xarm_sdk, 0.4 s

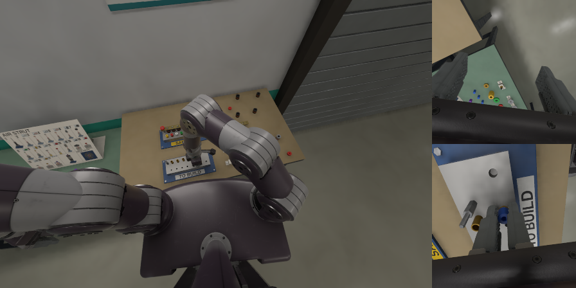R 320 69 66, 0 0 -100, -99 -14 0, 15. L 56 484 309, 0 -1 -100, -89 45 -1, 94. Base. Camera 4 -3 874, 46 -4 -89, -9 -100 0
right.set_servo_cartesian([320.0, 69.3, 65.8, -179.9, 0.0, -81.7])
right.set_gripper_position(134)
left.set_servo_cartesian([55.9, 484.2, 308.9, -179.6, -0.3, -116.9])
left.set_gripper_position(850)
base.move(0.0, 0.0, 0.0)

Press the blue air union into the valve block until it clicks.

right.set_servo_cartesian([320.1, 68.4, 62.3, -179.9, -0.2, -81.7])
right.set_gripper_position(3)
left.set_servo_cartesian([56.5, 484.2, 308.7, -179.6, -0.3, -116.9])
